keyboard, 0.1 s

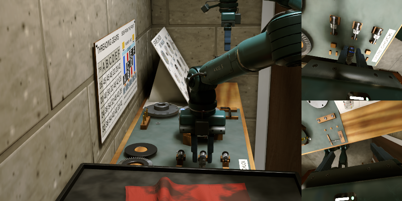R 276 261 1512, 0 100 0, 17 0 99, 110. L 120 454 965, 0 100 0, 99 0 -15, 26. Base. Camera 505, -1 30 96, 100 3 0

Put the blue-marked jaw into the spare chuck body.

L> f3
